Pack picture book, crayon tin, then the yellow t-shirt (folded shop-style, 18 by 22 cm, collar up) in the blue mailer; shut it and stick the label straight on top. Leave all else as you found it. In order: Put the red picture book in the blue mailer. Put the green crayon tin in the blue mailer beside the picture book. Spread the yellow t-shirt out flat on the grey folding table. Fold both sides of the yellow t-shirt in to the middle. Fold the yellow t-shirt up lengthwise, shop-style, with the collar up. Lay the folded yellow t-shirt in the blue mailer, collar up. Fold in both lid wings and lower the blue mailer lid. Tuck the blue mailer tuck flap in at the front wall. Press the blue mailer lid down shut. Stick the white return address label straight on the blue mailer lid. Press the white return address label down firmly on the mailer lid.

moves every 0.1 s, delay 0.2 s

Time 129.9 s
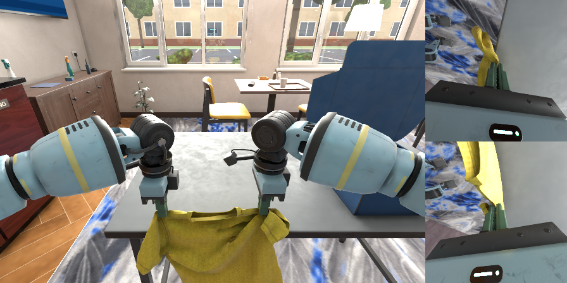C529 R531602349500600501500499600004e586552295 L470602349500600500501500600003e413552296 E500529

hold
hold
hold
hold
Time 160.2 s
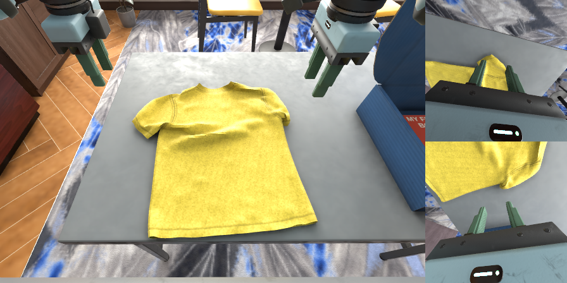C554 R549574334500600500500500600044e608531286 L443575345500600500500500600043e392533288 E500554

B458493499
B464494499
B479496500
hold
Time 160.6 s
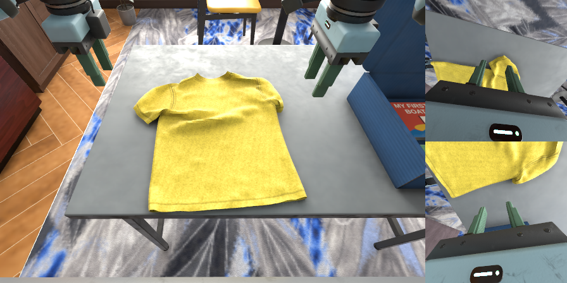C554 R549574335500600500500500600044e608531287 L443574345500600500500500600043e392533289 E500554

hold
hold
hold
hold
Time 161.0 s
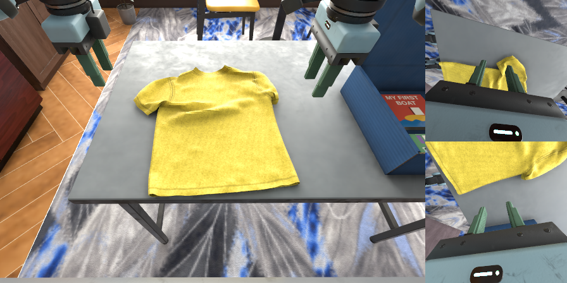C554 R549575334500600500500500600044e608531286 L443575345500600500500500600043e392533288 E500554

hold
hold
R499500499500503500500 L501500497500503500500
R499500497500506500500 L503500493500506500500
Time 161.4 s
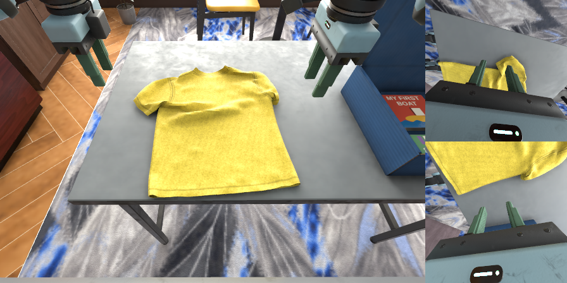C554 R549574334500600500500500600044e608531286 L443574345500600500500500600043e392533288 E500554

R499501495500510500500 L505501489500510500500
R498501494500513500500 L507502487500513500503
R498502493500514500500 L508502485500514500500
R498503493500515500500 L508503484499515500500
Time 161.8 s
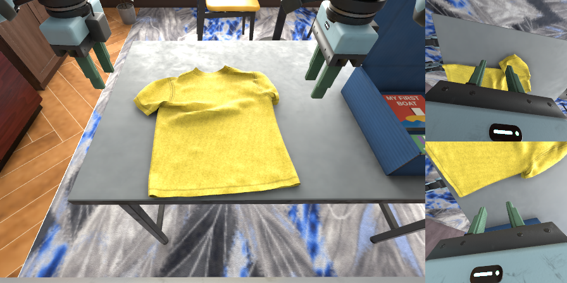C554 R549575333500600500509500600044e609531286 L444575342500600500509500600043e391534287 E500554

R498505492500516500500 L509504483499516500500
R497506492500516500503 L509505483500516500500
R497506492500516500500 L508506484500515499500
R497506491500516500500e502498498 L508507484499516499500
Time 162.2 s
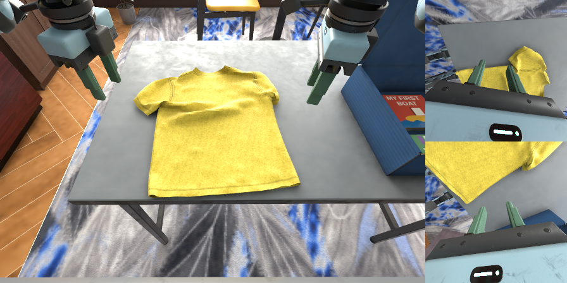C554 R548576330500600500531500595044e610532285 L448576335500600500531500595046e389535286 E500554

R498507491500515500500 L509507484499516500500
R498507491500515500500 L509507484500516500500
R498508491500515500500 L509507484500515500500e499499499
R498509491500516500500 L508509484500515500500e499500499
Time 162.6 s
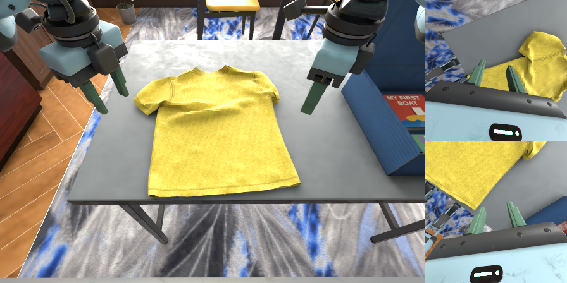C554 R547578326500600500553500585047e611531284 L452578328500600500553500585046e388536286 E500554

R498509491500516500500 L509509484500515500500
R498510490500515500500 L509510484499515500500
R497510490500515500500 L509509485499516500500
R498510490500516500500 L509510485500516500500
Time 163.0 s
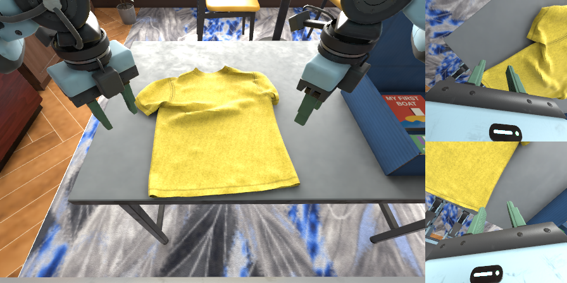C554 R546583322500600500571500570047e612533283 L455583321500600500571500570046e387538285 E500554

R498510490500516500500 L509510485500515500500
R498511490500515500500 L509511485500515500500
R498513490500515500500 L509513485500516499500
R498515489500516500500 L509515484499516500500
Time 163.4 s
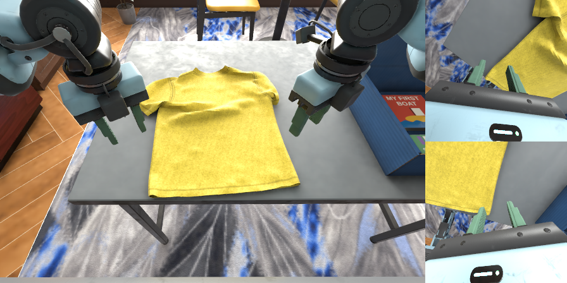C554 R545587318500600500586500551047e613534283 L459587314500600500586500551046e388540286 E500554

R498517488500516500500 L510516485499516500500
R498517489500515500500e502504499 L510517486500515500500
R498516490500514500500 L508517487500514500500
R498515491500512500500 L507516488500512500500
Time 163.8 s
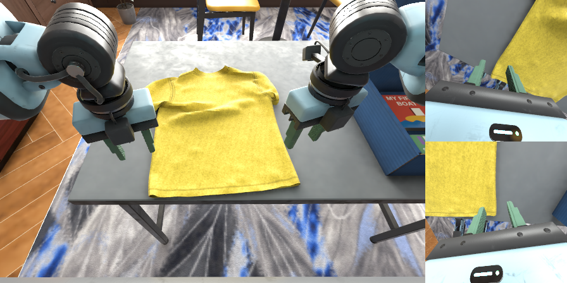C554 R544594313500600500596500529047e614537282 L463593308500600500596500529046e389544287 E500554

R499512493500509500500 L506512491500509500500
R499509495500506500500 L504508494500506500500
R500504498500503501500 L502504497
R500501499 L500501499499501500500
